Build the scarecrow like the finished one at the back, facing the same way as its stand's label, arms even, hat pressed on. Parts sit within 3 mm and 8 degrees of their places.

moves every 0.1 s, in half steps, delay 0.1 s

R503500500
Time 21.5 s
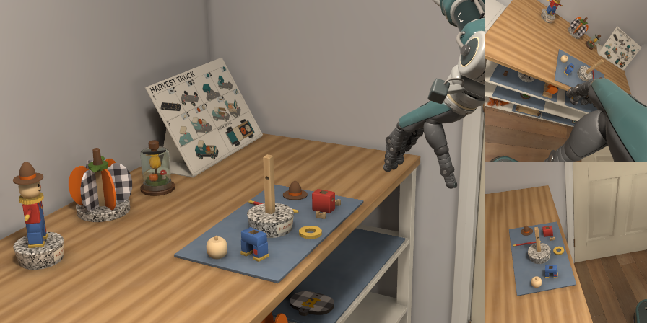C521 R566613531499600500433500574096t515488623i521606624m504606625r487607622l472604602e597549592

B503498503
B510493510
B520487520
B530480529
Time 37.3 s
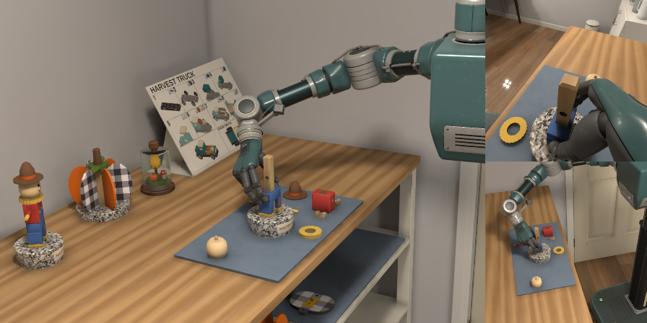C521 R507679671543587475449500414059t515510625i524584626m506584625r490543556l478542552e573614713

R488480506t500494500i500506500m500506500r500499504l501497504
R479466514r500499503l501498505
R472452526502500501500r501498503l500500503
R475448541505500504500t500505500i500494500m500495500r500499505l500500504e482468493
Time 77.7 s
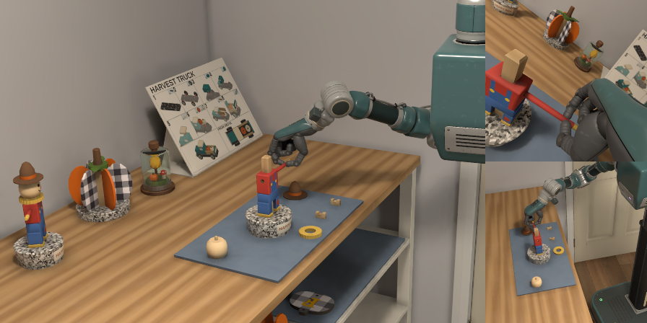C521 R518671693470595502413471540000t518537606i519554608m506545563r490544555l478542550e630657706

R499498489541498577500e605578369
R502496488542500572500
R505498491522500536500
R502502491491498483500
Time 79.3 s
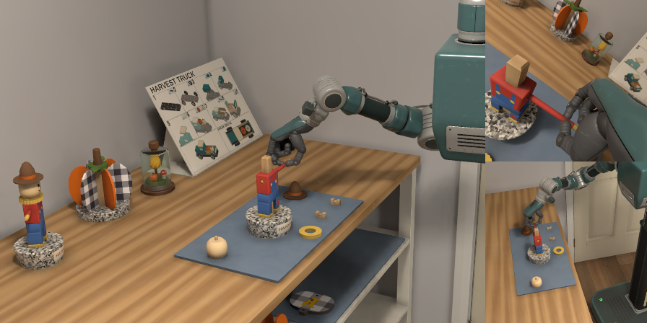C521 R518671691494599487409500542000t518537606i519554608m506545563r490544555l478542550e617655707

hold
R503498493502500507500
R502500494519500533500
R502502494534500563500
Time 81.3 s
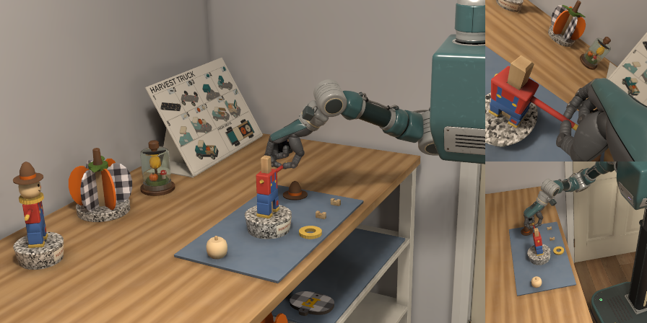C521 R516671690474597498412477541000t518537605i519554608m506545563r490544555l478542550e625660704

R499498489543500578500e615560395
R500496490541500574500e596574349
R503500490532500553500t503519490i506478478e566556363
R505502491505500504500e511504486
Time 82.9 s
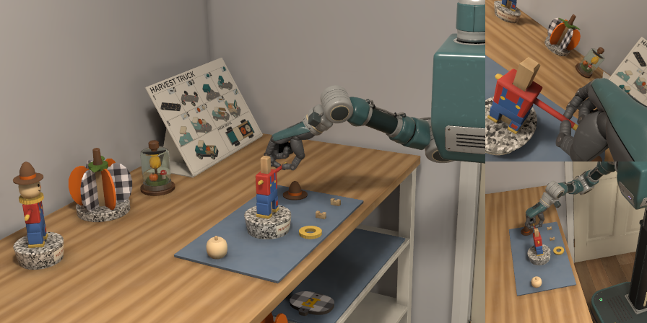C521 R515671688465594503414466539000t518537605i519554607m506545563r490544555l478542550e628664698

R500498490541498577500e607564370
R503498490537500566500e580562346
R505500491514500521500e528518446
R501502493485500470500e472474567
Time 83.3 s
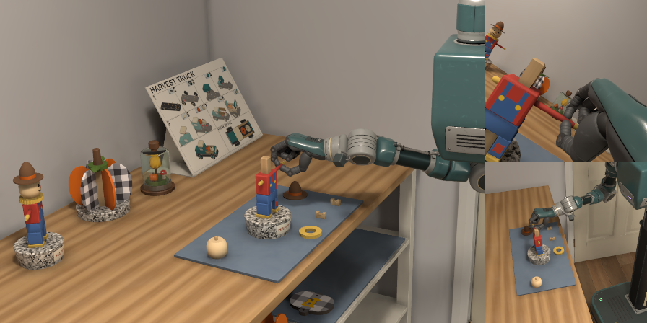C521 R514670688433571521434430527000t518537605i519554608m506545563r490544555l478542550e642673678

R496502499468500444500
R497504497461498428500
R498502493455498415500
R499500494451498407500
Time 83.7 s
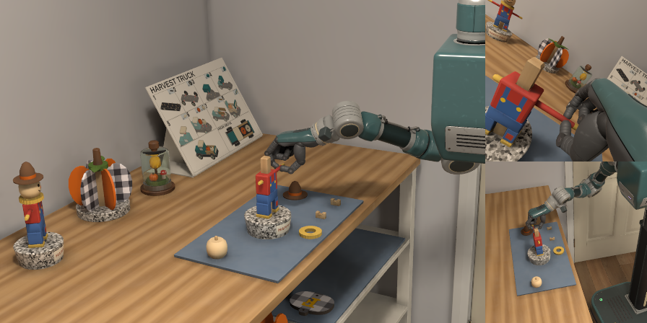C521 R514672688475597497411479541000t518537605i519554607m506545563r490544555l478542550e621664698

R499502492448498402500
R501498493463498432500e392458516
R503498490503500505500e511504499
R508500491539502570500e613540483
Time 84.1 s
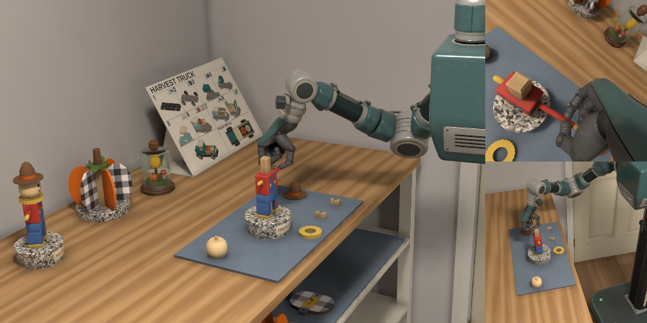C521 R514672687513596476411522540000t518537605i519554607m506545563r490544555l478542550e603658702

R510498488552502595500
R505498491550500594500t502519491
R502498491546500583500
R501498493541500577500
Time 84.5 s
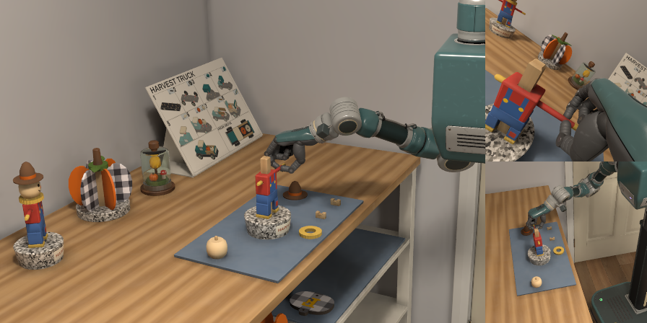C521 R513671687452587510420452536000t518537605i519554607m506545563r490544555l478542550e632668692

R502498491536500567500
R503500490512500520500
R502502491484500469500
R497502497469498442500
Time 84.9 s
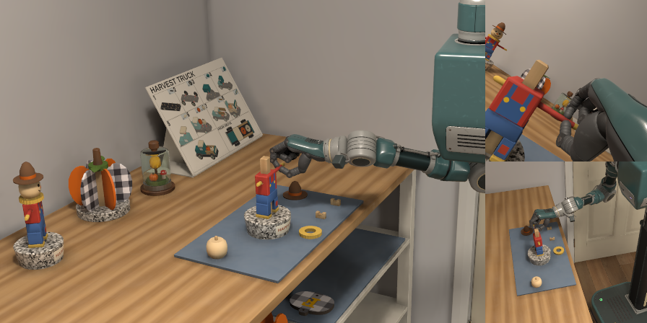C521 R513670687439578517429437531000t518537606i519554608m506545563r490544555l478542550e638671684

R497504497461498428500
R498502493455498415500
R498502493451498407500
R498502493446498401500e341444532
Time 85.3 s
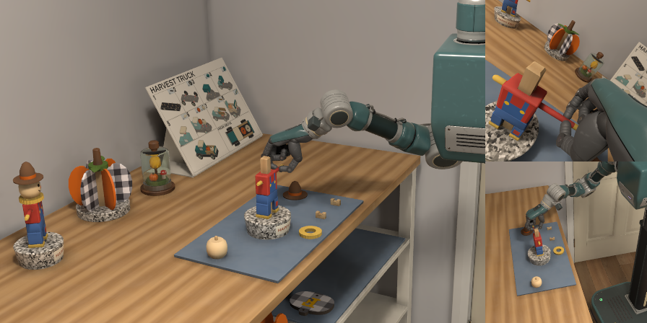C521 R514672686492599487409498542000t517537606i519554608m506545563r490544555l478542550e612662700

R500498490464498433500
R503498490508500512500e520508498
R506500489541502574500e618542484
R510498488549500593500e652548473
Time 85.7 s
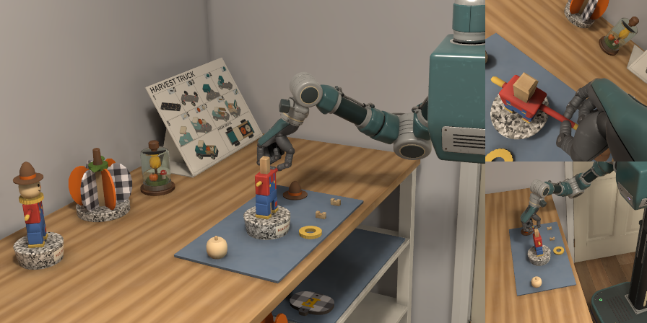C521 R513672685496599486409502542000t517537606i519554608m506545563r490544555l478542550e610661701

R506498489548500590500e647544454
R500498490545500582500e629548422
R500498490540500575500e610558375
R503500490536500564500
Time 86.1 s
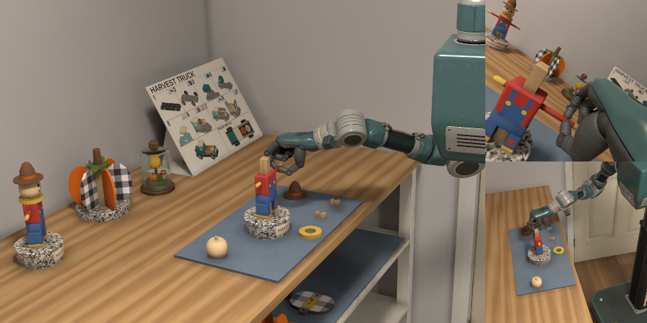C521 R512670686441579516427440532000t517537606i519554608m506545563r490544555l478542550e636671685

R505502491514500521500
R501502493484500472500
R496502499468500444500
R497504497461498428500
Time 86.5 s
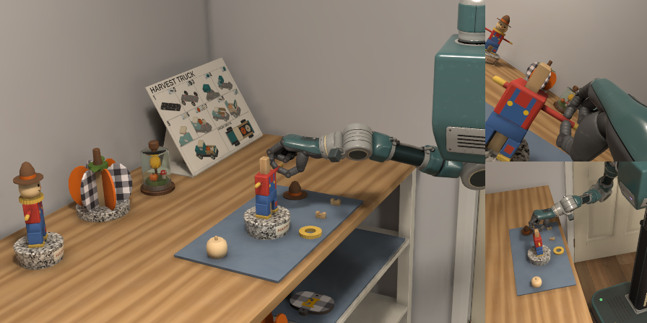C521 R512671685448585512422448535000t517537606i519554608m506545563r490544555l478542550e632670688

R498502493455498415500
R499502494451498407500
R499502492448498402500e344442531
R502500491464498430500e399440537
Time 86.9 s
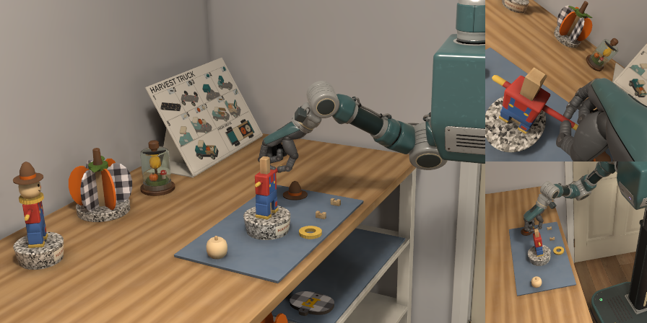C521 R513672684509597478411518541000t517537606i519554608m506545563r490544555l478542550e602660699

R502500491505500507500e518478532
R508498491531500558500
R512496489524498547500
hold
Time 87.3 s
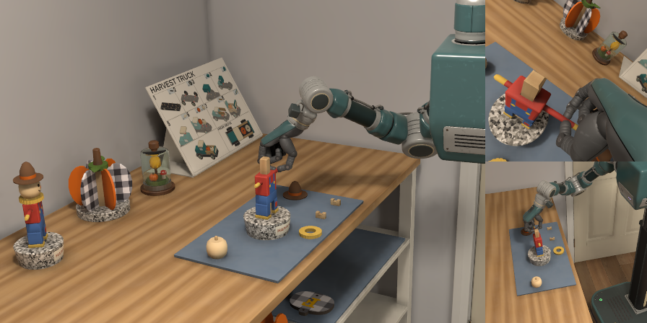C521 R514671683495599486409500541000t518537606i519554608m506545563r490544555l478542550e610659703

hold
hold
R502500494518502535500
R502500494536502570500
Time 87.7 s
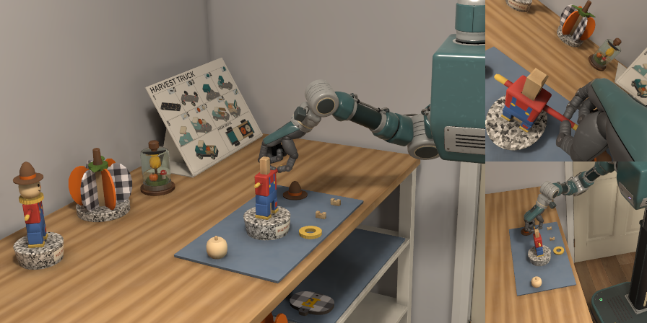C521 R512672684485598492409490541000t517537606i519554608m506545563r490544555l478542550e614660702

R508498491542500579500
R503498490538500574500e611552412
R498498493536500570500e594562370
R501500493528500551500
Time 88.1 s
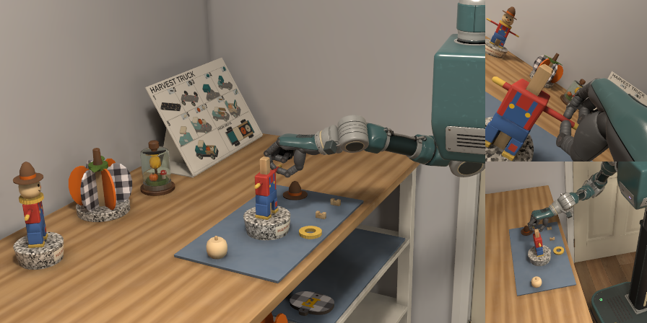C521 R510670684437575517430435530000t517537606i519554608m506545563r490544555l478542550e637671685

R502502494503500503500
R497502497477500458500
R494502501466500437500
R497504497462498423500
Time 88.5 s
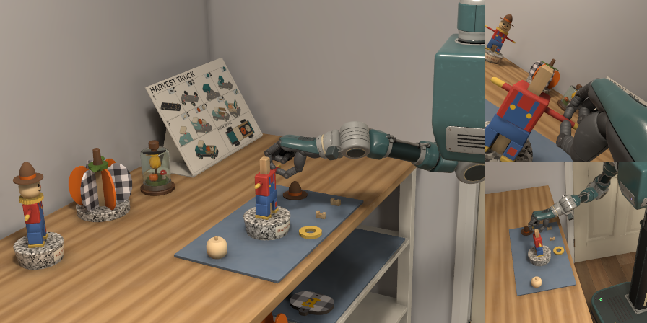C521 R511671684451587509420451536000t517537606i519554608m506545563r490544555l478542550e629668692

R498502496458498415500
R498502496453498406500
R497504495449498400500e344442521
R499500492474498449500
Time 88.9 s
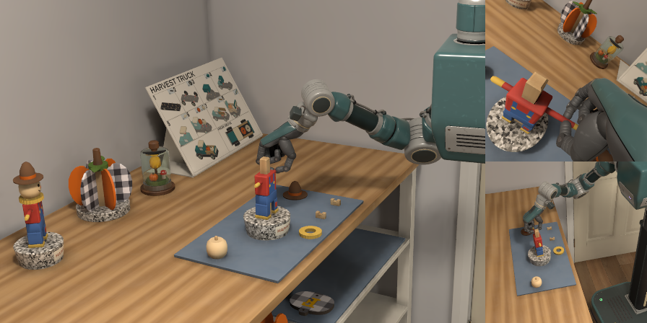C521 R512672683514596476411523540000t517537606i519554607m506545563r490544555l478542550e599658701

R502500491516500528500e547518496
R510500490543502581500e628548484
R512498489549502593500
R505500491546500590500
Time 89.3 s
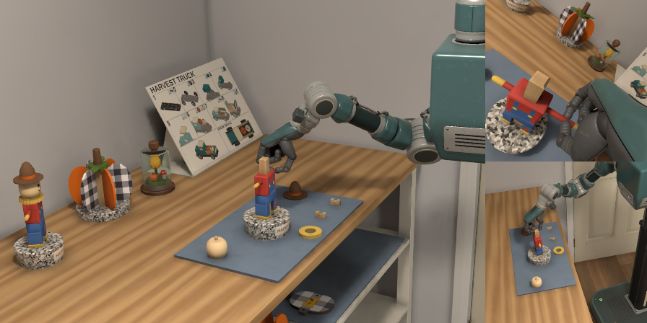C521 R511671683476597497411480541000t517537606i519554608m506545563r490544555l478542550e617663698

R499500492540500581500e625548424
R500498490538500574500e605558379
R502498491534500560500e576552366
R503500490510500513500e521512468
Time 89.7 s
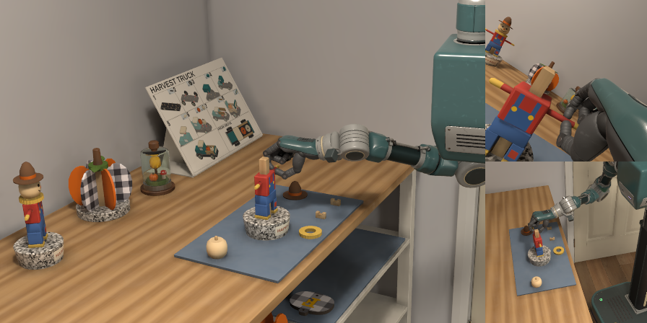C521 R510670683432570520435429528000t517537606i519554608m506545563r490544555l478542550e638674678

R499502494482500465500e458474572
R496502499468498438500
R497504497460498422500t503518492i506478477
R499502494456498411500
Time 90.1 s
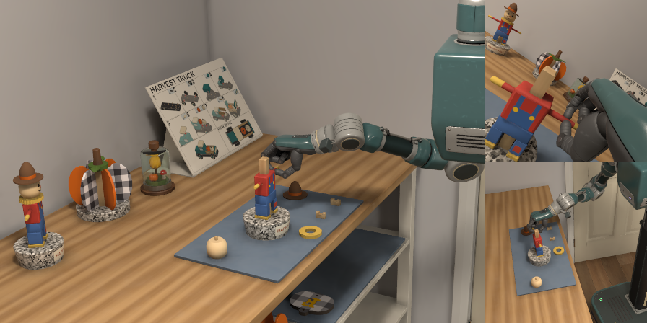C521 R510671683463593503415465539000t517537606i519554608m506545563r490544555l478542550e622668693

R499502494452498403500
R498504493448498399500
R501500493473498448500
R503500490516500528500
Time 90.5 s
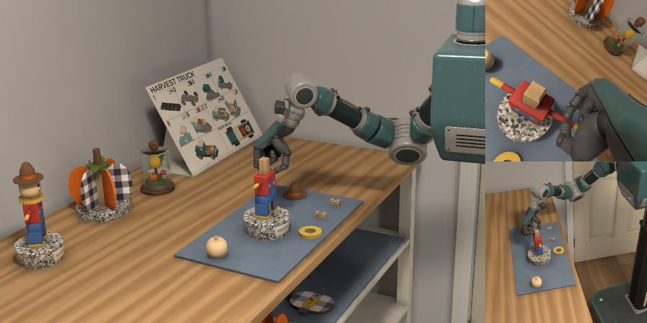C521 R511671681520594473413530539000t517537606i519554608m506545563r490544555l478542550e595659697

R510500490543502583500
R510498488549502596500
R505500491547500592500
R502500491542500579500
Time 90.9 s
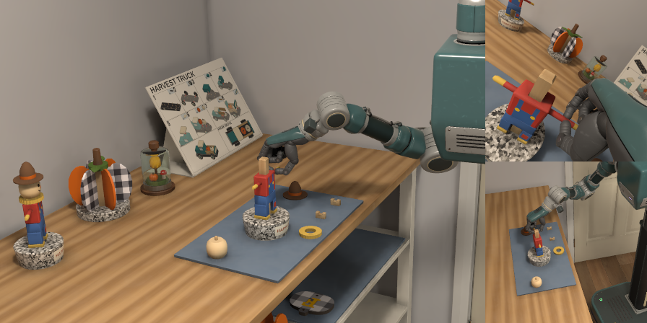C521 R510671682460592505416462538000t518537606i519554608m506545563r490544555l478542550e623668693

R502498491538500571500
R502500491532500559500
R502502491509498515500
R501502493482498468500
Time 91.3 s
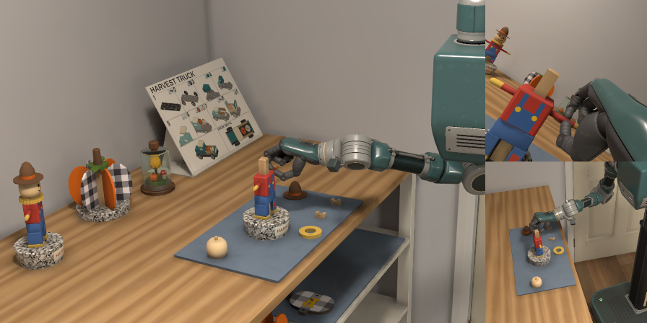C521 R509670682432571520434430528000t518537606i519554608m506545563r490544555l478542550e637674679

R497502497469500442500
R497504495463500427500
R497502495458498415500
R499504494453498406500
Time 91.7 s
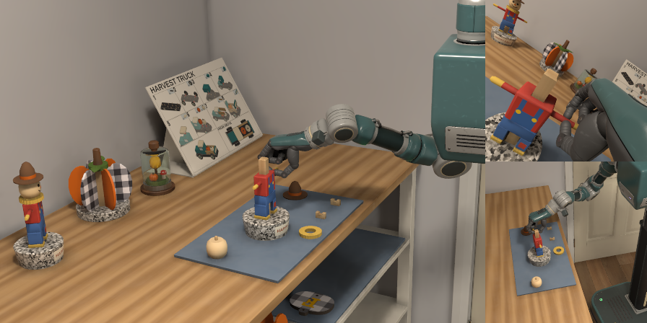C521 R510671681475597497411479541000t517537606i519554607m506545563r490544555l478542550e615666695

R499504494448498399500e345438524
R501500493464498433500
R503500490507500511500e520508498
R509500489540502575500e615548487
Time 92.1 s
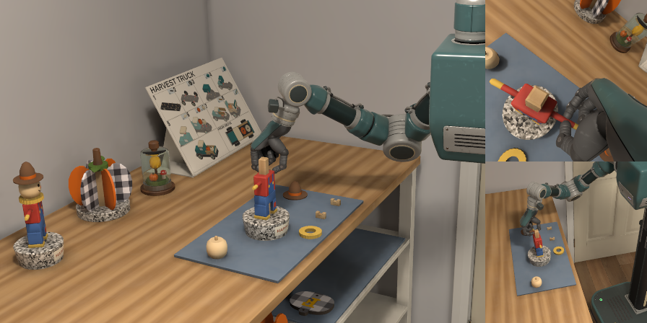C521 R510672680512597477411521540000t517537606i519554607m506545563r490544555l478542550e598659698

R510500488549502593500e650552479
R505500491546502590500
R499500492542500582500
R502498491538500574500e613552394
